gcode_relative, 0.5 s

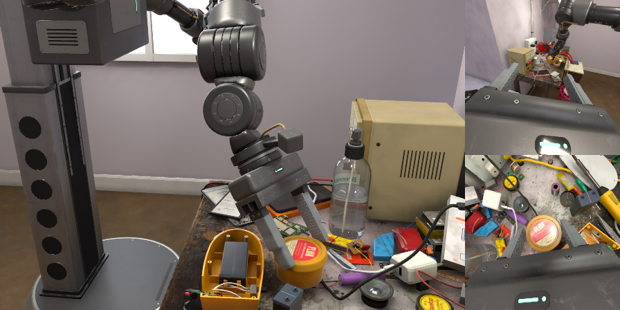R 571 -615 72, 49 -35 -80, -59 -81 0, 71. L 421 89 313, 33 -94 -7, -94 -31 -16, 91. Camera 538 -1134 412, -11 92 -38, 99 12 0

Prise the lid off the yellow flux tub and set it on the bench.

T1 G91 G1 X-14.5 Y68.9 Z51.8 A-0.2 B-0.1 C12.0 S60.7
T2 G91 G1 X14.8 Y-90.7 Z-55.6 A-1.1 B2.2 C1.3 S90.0
